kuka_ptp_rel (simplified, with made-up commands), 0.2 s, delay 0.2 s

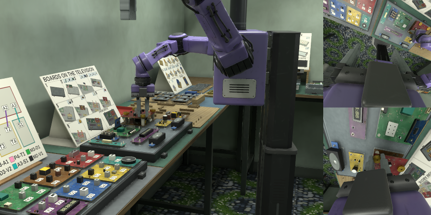R joints 93 44 77 118 -65 -94 2, 416 -119 894, 0 0 -100, 98 18 0, 21. L joints 153 41 66 92 10 -139 102, 407 196 1287, 0 0 -100, 0 -100 0, 94. Torso joints 748. Base. Camera 133 1513 1275, 12 -97 -21, -99 -13 1

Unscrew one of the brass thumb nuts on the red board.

R: PTP_REL {A1 -2.87, A2 0.20, A3 2.79, A4 -0.10, A5 -0.37, A6 -2.21, A7 -24.94}
R: GRIP(0.2)
L: PTP_REL {A1 -0.10, A2 0.13, A3 0.02, A4 0.23, A5 -0.27, A6 0.24, A7 -0.10}
SET_torso({t1 1.2})
